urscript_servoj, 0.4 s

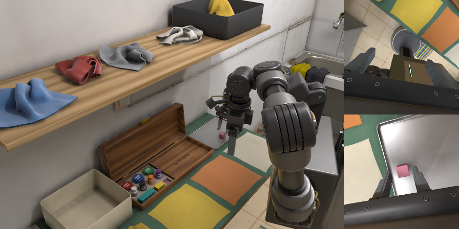R joints 114 81 -117 112 -74 11 53, 407 -486 60, 9 24 -97, 93 -37 0, 43. L joints 169 25 -105 117 -70 73 -173, 274 156 455, 0 0 -100, 1 -100 0, 110. Torso joints 665. Base. Camera 188 1019 1060, 28 -81 -52, -94 -33 0
servoj([1.9836, 1.4106, -2.0343, 1.9479, -1.2889, 0.1990, 0.9328]) # right
rq_move(154) # right
servoj([2.9580, 0.4346, -1.8277, 2.0507, -1.2262, 1.2684, -3.0202]) # left
rq_move(0) # left
set_torso([0.665])
set_base([0.000, 0.000, 0.0000])

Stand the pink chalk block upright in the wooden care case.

servoj([1.9350, 1.4080, -2.0483, 1.9379, -1.2352, 0.1733, 0.9202]) # right
set_base([0.000, 0.000, -0.0001])
